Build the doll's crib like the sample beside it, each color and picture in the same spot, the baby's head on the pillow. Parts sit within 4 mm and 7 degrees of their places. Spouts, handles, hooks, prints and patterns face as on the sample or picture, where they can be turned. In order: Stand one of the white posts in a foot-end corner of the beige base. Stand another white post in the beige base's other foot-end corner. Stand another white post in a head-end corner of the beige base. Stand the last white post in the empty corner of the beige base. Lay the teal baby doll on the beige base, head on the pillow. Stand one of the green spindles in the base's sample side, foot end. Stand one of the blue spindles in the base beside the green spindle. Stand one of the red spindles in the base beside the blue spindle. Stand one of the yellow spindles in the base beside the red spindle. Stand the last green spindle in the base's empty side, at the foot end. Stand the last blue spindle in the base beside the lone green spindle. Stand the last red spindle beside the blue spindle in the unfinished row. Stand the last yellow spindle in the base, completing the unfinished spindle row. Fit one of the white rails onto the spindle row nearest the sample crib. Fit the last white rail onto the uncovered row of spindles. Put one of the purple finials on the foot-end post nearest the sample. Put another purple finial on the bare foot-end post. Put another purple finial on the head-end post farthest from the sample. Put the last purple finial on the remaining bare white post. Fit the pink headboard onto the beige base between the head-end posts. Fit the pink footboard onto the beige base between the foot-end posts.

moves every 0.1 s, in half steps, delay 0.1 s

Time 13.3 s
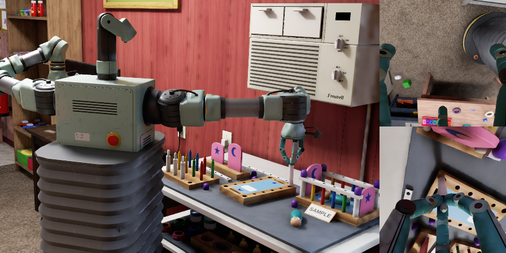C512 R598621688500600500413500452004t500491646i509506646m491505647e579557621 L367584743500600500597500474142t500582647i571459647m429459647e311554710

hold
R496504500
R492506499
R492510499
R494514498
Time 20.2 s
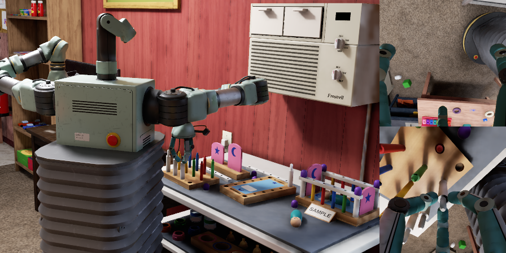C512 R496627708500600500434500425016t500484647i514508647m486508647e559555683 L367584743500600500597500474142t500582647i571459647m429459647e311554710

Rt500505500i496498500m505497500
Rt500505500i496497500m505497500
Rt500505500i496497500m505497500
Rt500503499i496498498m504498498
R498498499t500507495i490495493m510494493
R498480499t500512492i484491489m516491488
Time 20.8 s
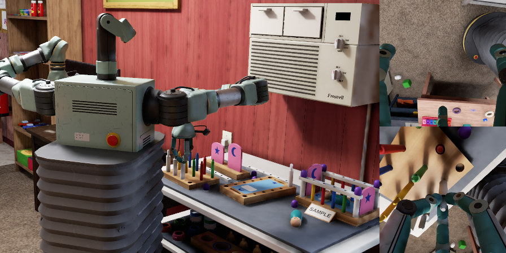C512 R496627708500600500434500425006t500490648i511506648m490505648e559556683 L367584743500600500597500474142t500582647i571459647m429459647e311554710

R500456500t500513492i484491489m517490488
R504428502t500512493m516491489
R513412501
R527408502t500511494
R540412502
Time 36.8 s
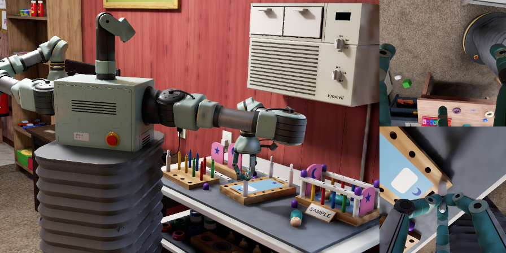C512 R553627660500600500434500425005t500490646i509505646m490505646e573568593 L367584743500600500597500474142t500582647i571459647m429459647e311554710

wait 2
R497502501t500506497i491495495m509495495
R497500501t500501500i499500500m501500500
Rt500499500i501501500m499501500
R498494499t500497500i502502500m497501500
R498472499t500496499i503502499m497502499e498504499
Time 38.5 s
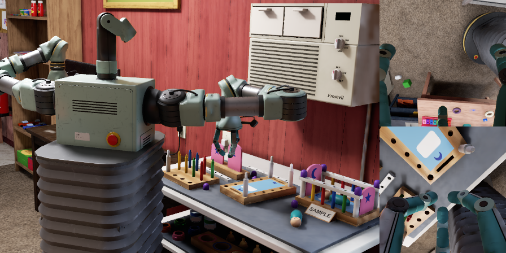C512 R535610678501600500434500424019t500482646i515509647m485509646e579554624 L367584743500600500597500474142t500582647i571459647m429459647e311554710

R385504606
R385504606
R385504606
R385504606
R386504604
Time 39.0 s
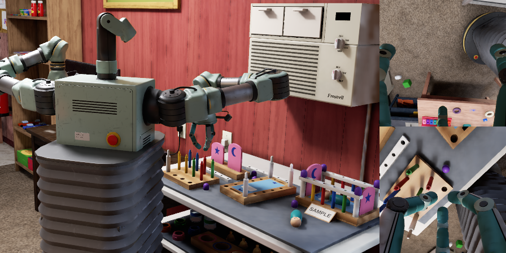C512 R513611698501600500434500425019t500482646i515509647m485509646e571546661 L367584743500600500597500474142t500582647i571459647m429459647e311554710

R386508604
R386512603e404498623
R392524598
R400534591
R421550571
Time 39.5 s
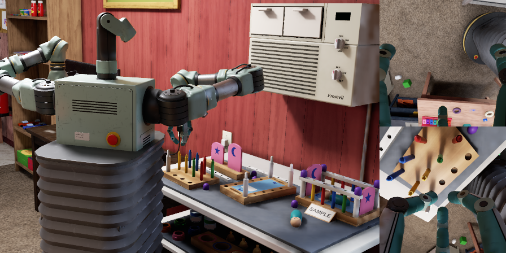C512 R494612717500600499434500425019t500482646i515509647m485509646e553545688 L367584743500600500597500474142t500582647i571459647m429459647e311554710

R443562550
R466572529
R483574515
R494556504
hold
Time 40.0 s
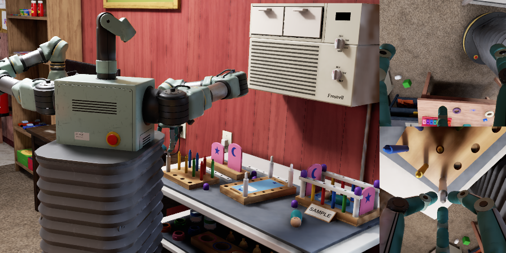C512 R481623729500600500434500425019t500482646i515509647m485509646e542553699 L367584744500600500597500474142t500582647i571459647m429459647e311554710

hold
hold
hold
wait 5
Rt500504500i495497499m504498500
hold
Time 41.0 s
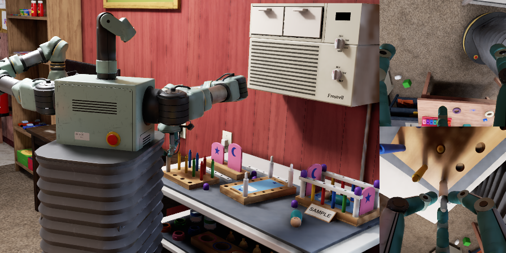C512 R481627729500600500434500425019t500482646i515509647m485509646e542555699 L367584744500600500597500474142t500582647i571459647m429459647e311554710

R499502497t500505500i495497500
Rt500505500i496498500m504498500
Rt500504500i496498500m504498500
Rt500505500i499500500m499500500
Rt500502499i497498498m503498498
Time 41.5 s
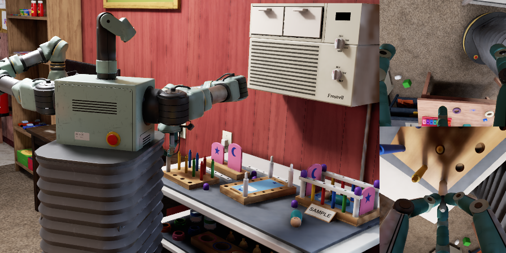C512 R481627729500600500434500425008t500489647i510505647m489506647e542555699 L367584743500600500597500474142t500582647i571459647m429459647e311554710

Rt500506496i490495494m509495494
Rt500510494i485491490m516491491
Rt500512494i483491490m517491490
Rt500511494
Ri483492490
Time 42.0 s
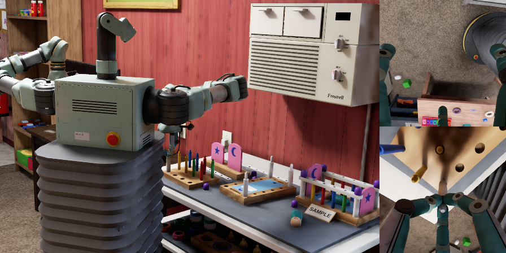C512 R481628729500600500434500425005t500491646i509504646m490506646e542556699 L367584744500600500597500474142t500582647i571459647m429459647e311554710

hold
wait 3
R498488499
R498468499
R502444494
R511428489
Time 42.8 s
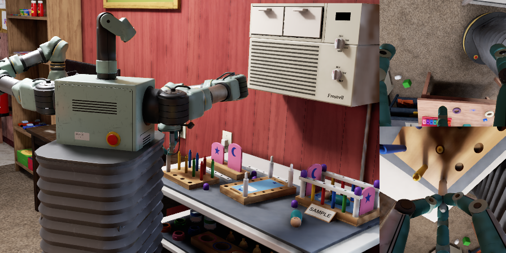C512 R481625729500600500434500425005t500491646i509504646m490506646e542554699 L367584744500600500597500474142t500582647i571459647m429459647e311554710

R524422478
R540424467i482493489m516490490
R559428451
R575436438
R591446427
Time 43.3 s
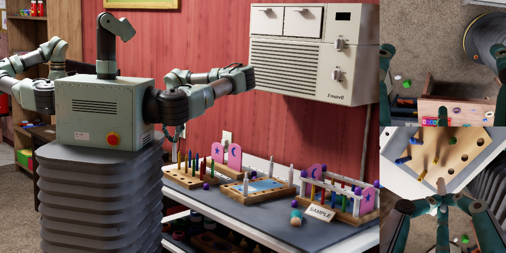C512 R488610724500600500434500425004t500491646i509505646m490506646e548545693 L367584744500600500597500474142t500582647i571459647m429459647e311554710

R598454419
R604464415
R607470412
R610480411
R608488410
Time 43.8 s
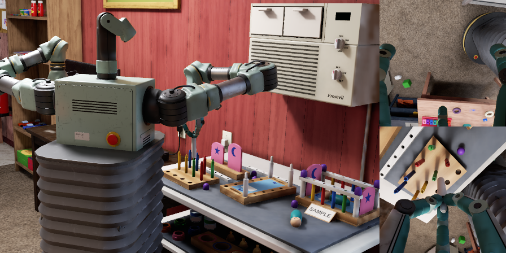C512 R508602708500600501434500425004t500491646i509505646m490506646e564541671 L367584743500600500597500474142t500582647i571459647m429459647e311554710

R605500413
R598510419
R588526428
R579540435
R565558447
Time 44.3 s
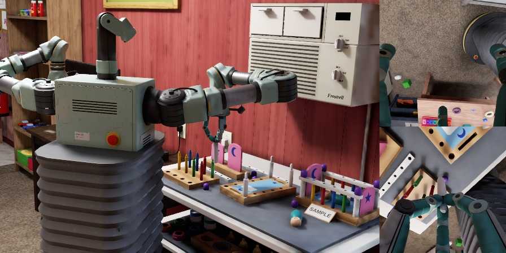C512 R529603692499600500434500425004t500491646i509505646m490506646e576545644 L367584743500600500597500474142t500582647i571459647m429459647e311554710

R552576457
R536586470e507536447
R521586481
R508568490
R502542496
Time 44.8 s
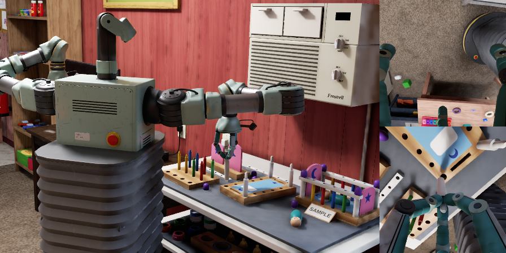C512 R537616685500600500434500425004t500491646i509505646m490506646e579553630 L367584743500600500597500474142t500582647i571459647m429459647e311554710

hold
R498508499
hold
Rt500510495i482494489m516491490
hold
R496502498
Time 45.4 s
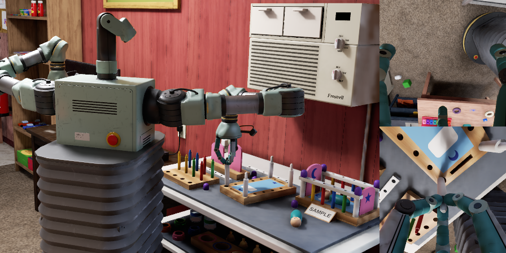C512 R538621685500600500434500425004t500491646i509505646m490506646e579555629 L367584743500600500597500474142t500582647i571459647m429459647e311554710

R493502495
R492502492
hold
hold
hold
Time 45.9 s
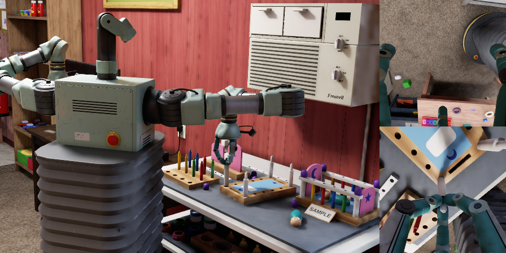C512 R537621684500600500434500425004t500491646i509505646m490506646e579555629 L367584743500600500597500474142t500582647i571459647m429459647e311554710

hold
R496504500
R497506501
R497510501
R498516499m517492490
R500524500
R502530501
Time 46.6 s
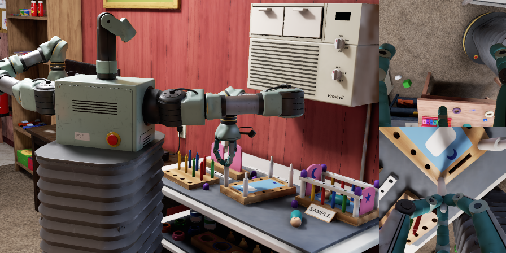C512 R537622684500600500434500425004t500491646i509505646m490506646e579555629 L367584743500600500597500474142t500582647i571459647m429459647e311554710

R506538502
R507546503
R507550503
R506550500t500510494i484490490m515490490
R504540500
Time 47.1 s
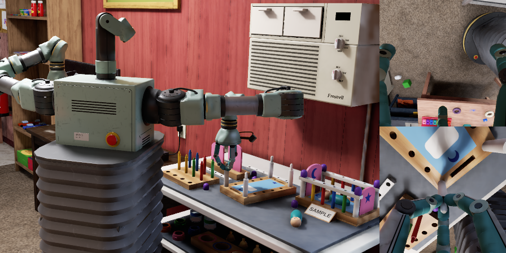C512 R538626684500600500434500425005t500492645i509506646m491507646e579557629 L366584743500600500597500474142t500582647i571459647m429459647e311554710

R503532499498502499500
R502520501
R500506504
R500504504
hold
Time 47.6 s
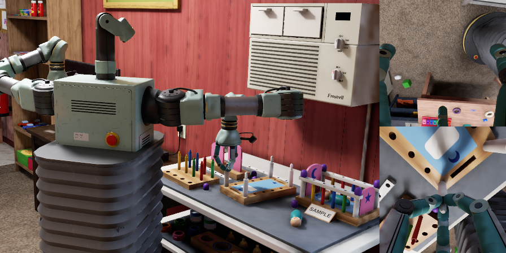C512 R538627684500600500434500425005t500491645i509505646m490507645e579557629 L366584743500600500597500474142t500582647i571459647m429459647e311554710

hold
hold
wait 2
R498502499t500508496i488493493m512492493
R498500499t500503499i496498498m504497498
Rt500499500i501500500m499500500
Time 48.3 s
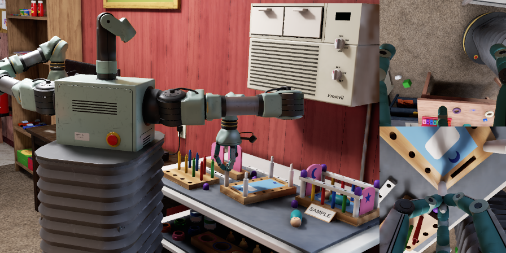C512 R538627685500600500434500425005t500491645i509505646m490506646e579557630 L366584743500600500597500474142t500582647i571459647m429459647e311554710

R498496499t500498500i502502500m498501500
R498474499t500497500i503502500m497502500
R499452497t500496500i503503500m496502500
R506438490500506500500t500487500i511507500m489506500
R518440477500512500500t500479501i517510501m483510501
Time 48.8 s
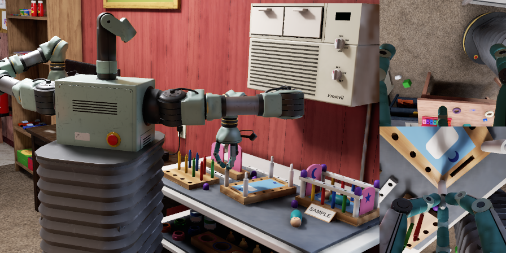C512 R538624685500600500434500425012t500487646i512507646m487508646e579556629 L367584743500600500597500474142t500582647i571459647m429459647e311554710

R537454457500524500500t500478501i519511501m482510501
R556470439500534500500
R569486422500542500500t500493500
R577498413500546500500
R579506407500550500500
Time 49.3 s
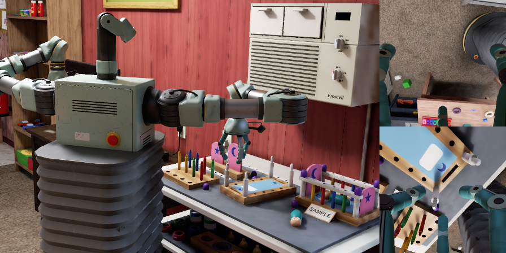C512 R546615676500600500423500437059t500462647i532519647m468519647e578558615 L367584743500600500597500474142t500582647i571459647m429459647e311554710

R583512404498552499500e462562372
R583518404498552499500m499500500e455560378
R583522404498552499500e450552384
R583526404498550499500e448542396
R583530404499550497500e446536406
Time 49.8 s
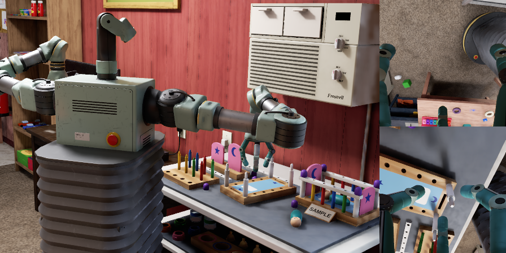C512 R562617658499600501406500466061t500461647i533519647m467519647e571570590 L366584743500600500597500474142t500582647i571459647m429459647e311554710

R583536404499552497500e445532417
R583540404499552497500e446526421
R582548406498550499500e449528434
R578556411498546499500
R569568422498542499500
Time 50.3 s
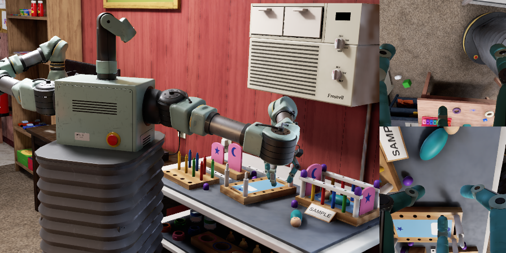C512 R579624639500600500400500501061t500461647i533519647m466519647e561576573 L366584743500600500597500474142t500582647i571459647m429459647e311554710

R557576435498536499500
R539578453501526498500
R525574471501516498500e480538492
R511554485
hold
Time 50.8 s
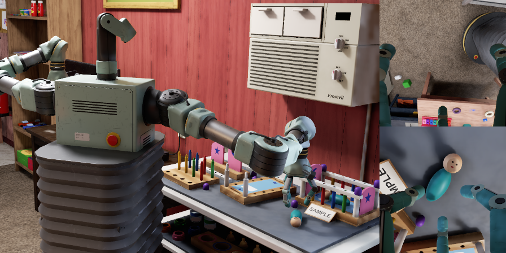C512 R590637627500600500403500523061t500461647i533519647m466519647e554583567 L367584743500600500597500474142t500582647i571459647m429459647e311554710

hold
hold
R499502502
hold
R499504502
R498516504
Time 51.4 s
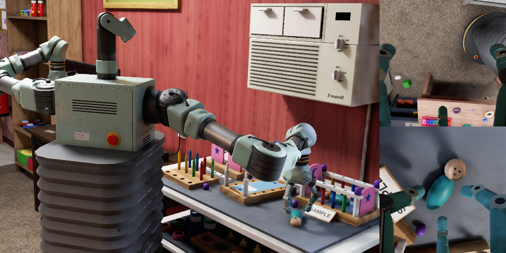C512 R590641626500600500403500524061t500461647i533519647m466519647e553585567 L366584743500600500597500474142t500582647i571459647m429459647e311554710

R498532504
R498542504
R499544502e503502503
R499532502
hold
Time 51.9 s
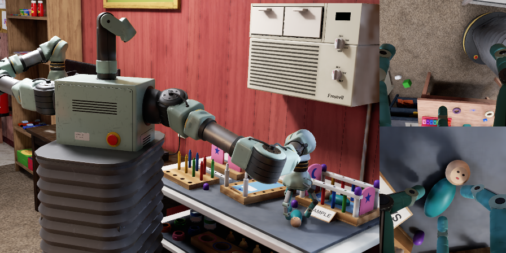C512 R591647626500600500403500524061t500461647i533519647m466519647e553587567 L366584743500600500597500474142t500582647i571459647m429459647e311554710

R497508503
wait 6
R499500502
hold
hold
R499502502t500505500i495497500m505497500
R499504502
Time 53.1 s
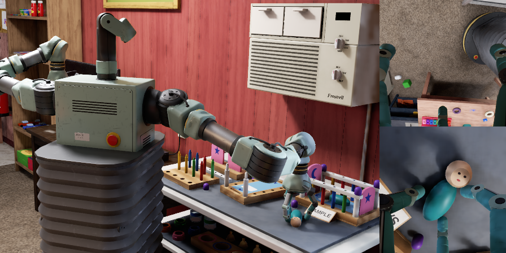C512 R590649627500600500403500524061t500462647i533519647m466519647e553586567 L366584743500600500597500474142t500582647i571459647m429459647e311554710

Rt500505500i495497500
Rt500505500i495497500m505497500
Rt500505500i495497500m505497500
Rt500505500i495497500m505497500
Rt500501499i498499499m502499499
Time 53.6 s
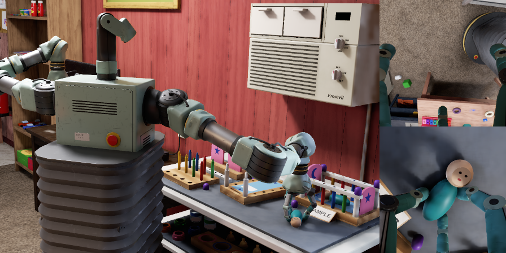C512 R591649627500600500403500524047t500469647i526515647m472516647e553586567 L366584743500600500597500474142t500582647i571459647m429459647e311554710

R499498502t500506498i492495497m508495497
R496484509500502500500t500511496i486491494m514492494
R492466520500508500500t500515495i483490492m517490492
R483456547500516500500m516490493
R472452573500526500500
R463456601500536500500m514490494
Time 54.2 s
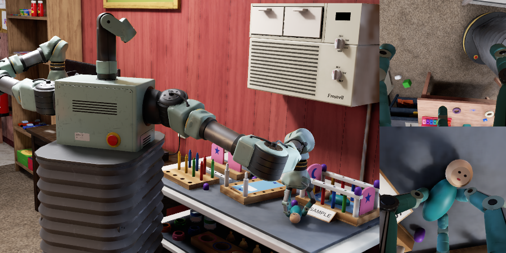C512 R590646628500600500404500526042t500470646i524514646m475515646e555585568 L367584743500600500597500474142t500582647i571459647m429459647e311554710

R458462619500542500500i486490493e563468578
R454470628500546500500e572448594
R452474632499548502500e573430601
R450480633499550502500e570420613
R449484635500550500500e565416626
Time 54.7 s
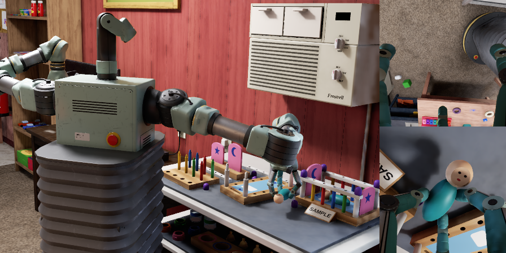C512 R582638651501600500415500552042t500469646i523514646m475514646e567578583 L367584743500600500597500474142t500582647i571459647m429459647e311554710

R448488637500550500500e555422635
R448494637502550501500
R449502628502548501500i487489494m514490494
R455512614502544501500
R465524585502532501500
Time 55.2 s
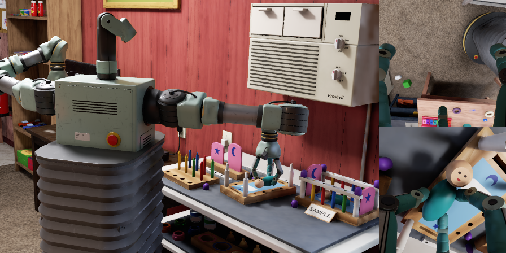C512 R574635675501600500434501575042t500469646i523514646m475514646e578563609 L367584743500600500597500474142t500582647i571459647m429459647e311554710

R477534555500522500500
R488530530
hold
Ri487489494m513489495
R498502499502500501500
